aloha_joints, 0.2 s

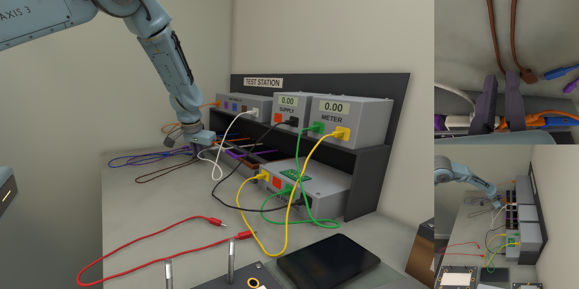R joints -9 58 22 86 -41 32 9, 649 242 28, 21 13 -97, -50 87 1, 11. Torso joints 575. Base. Camera 380 -433 275, 44 85 -28, 89 -45 2
[-0.150, 1.009, 0.377, 1.494, -0.724, 0.562, 0.149, 0.16, 0.575, 0.000, 0.000, 0.000]

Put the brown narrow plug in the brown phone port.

[-0.159, 1.027, 0.365, 1.485, -0.723, 0.548, 0.164, 0.16, 0.575, 0.000, 0.000, 0.000]
